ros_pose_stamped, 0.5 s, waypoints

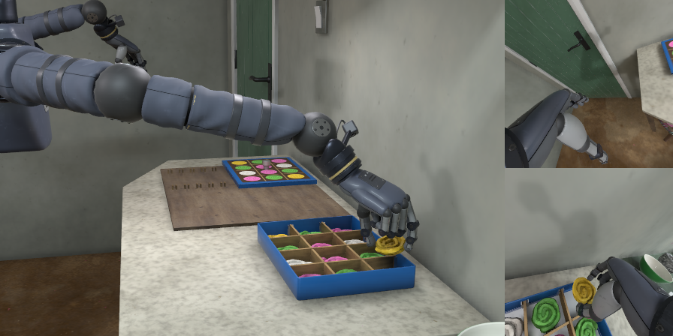R 663 -634 75, 20 5 -98, 63 -77 9, 32, tips 15 14 125, 15 77 125, 6 45 63, -10 42 56, -22 42 51. L 381 479 265, 0 0 -100, -88 -48 0, 96, tips 15 12 123, 21 -106 124, 4 -106 125, -13 -107 122, -28 -104 102. Base. Camera 148 -1454 436, 31 92 -24, 95 -32 0
right_pose: {position: {x: 0.6633, y: -0.6335, z: 0.0747}, orientation: {x: 0.935, y: 0.338, z: 0.101, w: 0.009}}
right_gripper: {position: 0.0322}
right_thumb: {thumb_x: 0.0150, thumb_y: 0.0136, thumb_z: 0.1245}
right_index: {index_x: 0.0153, index_y: 0.0770, index_z: 0.1254}
right_middle: {middle_x: 0.0065, middle_y: 0.0447, middle_z: 0.0626}
right_ring: {ring_x: -0.0105, ring_y: 0.0425, ring_z: 0.0558}
right_little: {little_x: -0.0219, little_y: 0.0421, little_z: 0.0507}
left_pose: {position: {x: 0.3806, y: 0.4794, z: 0.2652}, orientation: {x: 0.860, y: -0.510, z: 0.000, w: 0.002}}
left_gripper: {position: 0.0960}
left_thumb: {thumb_x: 0.0151, thumb_y: 0.0120, thumb_z: 0.1231}
left_index: {index_x: 0.0211, index_y: -0.1057, index_z: 0.1242}
left_middle: {middle_x: 0.0040, middle_y: -0.1062, middle_z: 0.1253}
left_ring: {ring_x: -0.0125, ring_y: -0.1069, ring_z: 0.1215}
left_little: {little_x: -0.0281, little_y: -0.1044, little_z: 0.1022}
base: {forward: 0.0000, left: 0.0000, turn_left: 0.000}

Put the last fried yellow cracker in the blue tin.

right_pose: {position: {x: 0.6614, y: -0.6329, z: 0.0587}, orientation: {x: 0.935, y: 0.338, z: 0.102, w: 0.010}}
right_gripper: {position: 0.0171}
right_thumb: {thumb_x: 0.0159, thumb_y: 0.0262, thumb_z: 0.1233}
right_index: {index_x: 0.0162, index_y: 0.0656, index_z: 0.1240}
right_middle: {middle_x: 0.0065, middle_y: 0.0448, middle_z: 0.0626}
right_ring: {ring_x: -0.0098, ring_y: 0.0420, ring_z: 0.0562}
right_little: {little_x: -0.0212, little_y: 0.0413, little_z: 0.0513}
left_pose: {position: {x: 0.3800, y: 0.4803, z: 0.2653}, orientation: {x: 0.858, y: -0.514, z: 0.002, w: -0.001}}
